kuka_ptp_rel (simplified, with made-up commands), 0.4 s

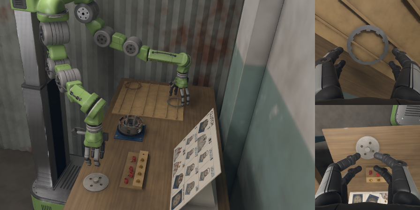R joints 49 5 76 23 132 131 -12, 404 -571 122, 0 0 -100, -8 100 0, 31, tips 18 -24 147, 18 23 146, -18 23 146, -18 -23 146. L joints -1 38 28 23 35 -108 -15, 659 189 32, 0 0 -100, -64 76 0, 116, tips 19 66 147, 18 -66 147, -18 -66 147, -18 66 147. Torso joints 764. Base. Camera 762 -1493 975, -12 85 -51, 98 18 8

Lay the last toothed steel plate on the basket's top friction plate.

R: PTP_REL {A1 0.04, A2 -0.05, A3 0.04, A4 0.02, A5 0.01, A6 0.01, A7 -0.04}
R: GRIP(30.8)
L: PTP_REL {A1 0.02, A2 0.98, A3 -2.76, A4 -0.31, A5 -1.42, A6 2.93, A7 -1.44}
